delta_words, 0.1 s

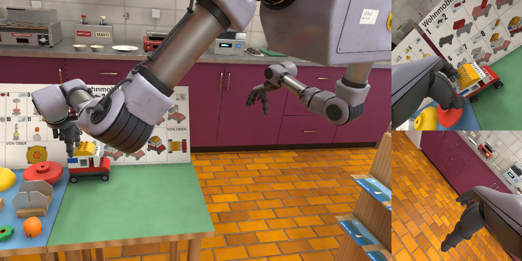R 314 449 1222, 0 100 0, -52 0 86, 96, tips 15 -12 123, 26 105 124, 5 106 125, -16 106 122, -40 102 103. L -358 467 792, 0 100 1, 21 1 -98, 50, tips 15 -14 124, 23 -80 127, 5 -79 126, -11 -40 66, -27 -37 60. Base. Camera 597, 3 43 90, 100 -7 0

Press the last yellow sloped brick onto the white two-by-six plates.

R right 1 L left 1 up 6 away 2 tipnear 1 open 1t500500500i500498500m500500500r500500500l500500500 B500500500
